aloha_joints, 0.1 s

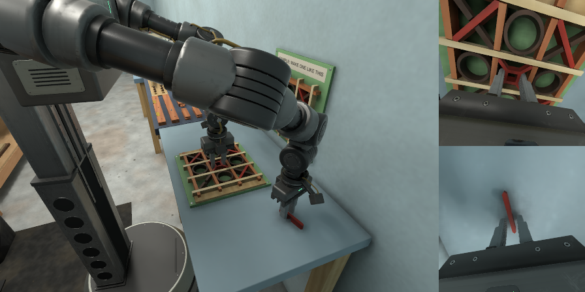R joints 75 24 -116 64 -55 1 16, 587 -283 25, 0 0 -100, -89 -45 0, 22. L joints 70 -8 -112 79 -68 -16 97, 420 -32 34, 0 1 -100, 98 17 0, 29. Torso joints 866. Base. Camera 335 -702 563, 11 83 -55, 99 -16 -3
[1.224, -0.139, -1.958, 1.373, -1.185, -0.281, 1.701, 0.27, 1.309, 0.420, -2.021, 1.110, -0.958, 0.011, 0.278, 0.20, 0.866, 0.000, 0.000, 0.000]

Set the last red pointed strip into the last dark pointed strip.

[1.210, -0.144, -1.967, 1.345, -1.170, -0.282, 1.680, 0.18, 1.307, 0.418, -2.022, 1.103, -0.957, 0.010, 0.279, 0.00, 0.866, 0.000, 0.000, 0.000]
